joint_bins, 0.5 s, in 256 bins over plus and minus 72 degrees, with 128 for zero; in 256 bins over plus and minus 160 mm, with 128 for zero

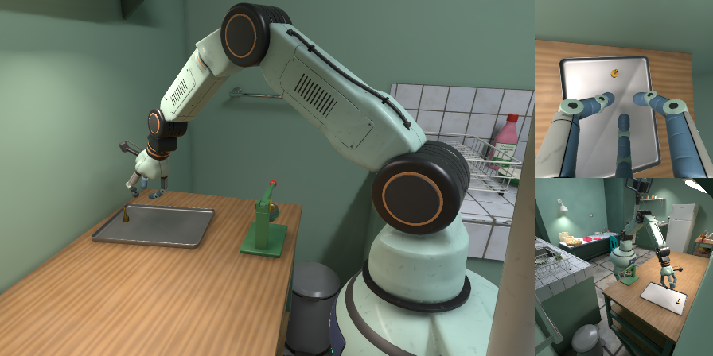R joints 26 45 81 11 19 84, 632 -314 933, 46 -20 -87, -46 -88 -4, 32, tips 0 -24 147, 21 12 146, -21 12 147. Torso joints 295. Base. Camera 137 503 1324, 15 -92 -36, -98 -17 4

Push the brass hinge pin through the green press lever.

124 144 101 121 134 178 58 128 128 128 128 128 128 128 128 128 128 128 128 128
